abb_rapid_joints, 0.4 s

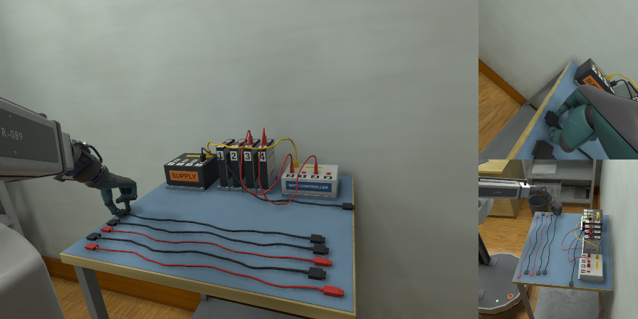R joints -34 70 46 -34 -45 51, 571 271 16, 0 -8 -100, 100 -1 0, 4, tips 14 31 122, 16 66 122, 6 33 76, -8 29 69, -17 30 62. Torso joints 700. Base. Camera 1 -329 386, 88 35 -31, 34 -94 -9
MoveAbsJ [-33.6,69.6,46.1,-33.7,-44.8,51.5], vmax, fine, tool0;
g_MoveTo 3.7;
Set_thumb [14.0,31.2,121.7];
Set_index [15.7,66.5,122.5];
Set_middle [6.4,33.4,76.4];
Set_ring [-7.9,29.4,69.4];
Set_little [-17.2,30.4,61.5];
Set_torso [700.2];
Set_base [0.0,0.0,0.0];

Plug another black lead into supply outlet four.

MoveAbsJ [-27.1,67.3,19.5,-13.6,-29.9,41.4], vmax, fine, tool0;
g_MoveTo 0.0;
Set_thumb [14.7,35.7,120.5];
Set_index [15.7,62.1,121.7];
Set_middle [6.3,33.3,76.1];
Set_ring [-8.0,29.4,68.1];
Set_little [-15.9,30.3,61.9];
Set_base [0.2,0.0,0.0];
